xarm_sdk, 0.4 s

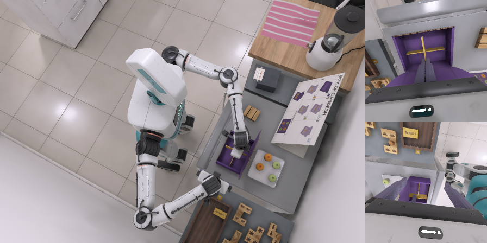R 381 -295 1070, 5 20 -98, -97 26 0, 128. L 482 -121 953, 10 -3 -99, 24 97 -1, 2. Base. Camera 366 -411 2388, -15 26 -95, 97 22 -9
right.set_servo_cartesian([380.6, -295.2, 1070.4, 180.0, 12.2, -105.0])
right.set_gripper_position(850)
left.set_servo_cartesian([481.5, -121.3, 952.9, -179.6, 6.0, 166.1])
left.set_gripper_position(13)
base.move(0.0, 0.0, 0.0)

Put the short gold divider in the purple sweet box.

right.set_servo_cartesian([380.8, -295.2, 1070.2, 179.9, 12.1, -105.0])
left.set_servo_cartesian([484.1, -123.6, 918.1, -179.6, 5.9, 166.6])
left.set_gripper_position(26)
